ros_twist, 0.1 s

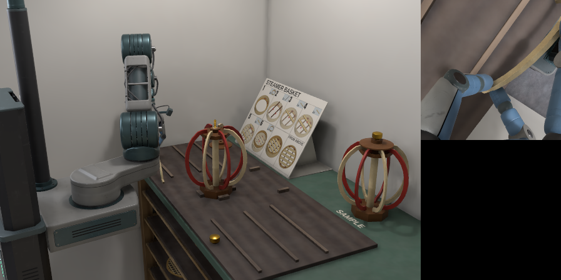R 375 336 72, -5 -24 -97, -98 22 0, 2, tips 0 -10 157, 110 0 149, 0 11 157, -107 0 151. Base. Camera -287 -1317 753, 45 82 -35, 87 -49 -2

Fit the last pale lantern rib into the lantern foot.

twist: {linear: {x: 0.007, y: -0.034, z: 0.186}, angular: {x: 0.49, y: -0.06, z: -0.20}}
gripper: {position: 0.000}
thumb: {thumb_x: 0.000, thumb_y: 0.000, thumb_z: 0.000}
index: {index_x: 0.000, index_y: 0.000, index_z: 0.000}
middle: {middle_x: 0.000, middle_y: 0.000, middle_z: 0.000}
ring: {ring_x: 0.000, ring_y: 0.000, ring_z: 0.000}
cmd_vel: {linear: {x: 0.000, y: 0.000}, angular: {z: 0.00}}
